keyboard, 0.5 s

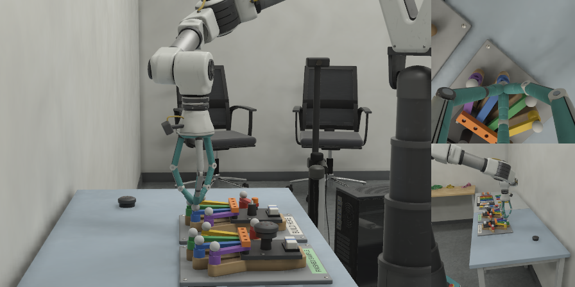R -44 373 1515, 0 100 0, -23 0 97, 0, tips 0 -5 199, 5 4 199, -5 4 199. Base. Camera 458, 0 16 99, 100 0 0

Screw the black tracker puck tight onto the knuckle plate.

> a35 r23 w50 q12 z34 thumb 0 -19 0 index 16 9 0 middle -18 9 0
